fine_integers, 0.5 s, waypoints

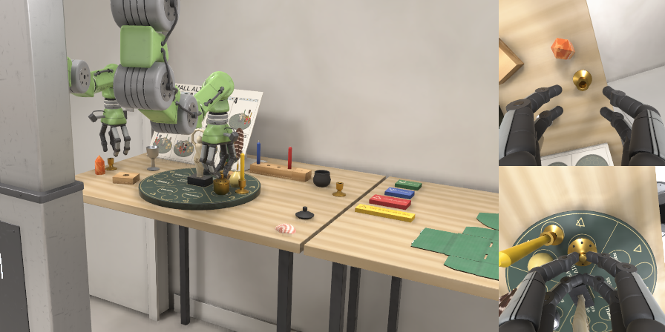R 509 -94 82, 0 0 -100, -94 34 0, 6, tips 18 -10 146, 18 13 146, -18 6 144, -18 -5 143. L 593 393 67, 0 0 -100, 33 94 0, 60, tips 18 38 146, 18 -38 147, -18 -38 146, -18 38 146. Base. Camera -887 -1012 563, 83 48 -27, 51 -86 1
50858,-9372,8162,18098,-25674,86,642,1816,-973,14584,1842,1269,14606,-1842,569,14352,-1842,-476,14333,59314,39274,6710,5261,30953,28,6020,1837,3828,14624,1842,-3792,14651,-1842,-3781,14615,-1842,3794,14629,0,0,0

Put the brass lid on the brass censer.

50872,-9401,9785,18122,-25702,-27,0,1823,777,13713,1842,-1331,13205,-1842,-1190,13447,-1842,1282,13370,59304,39277,6701,5263,30957,29,6082,1836,3848,14626,1842,-3847,14654,-1842,-3812,14618,-1842,3852,14630,0,2,2
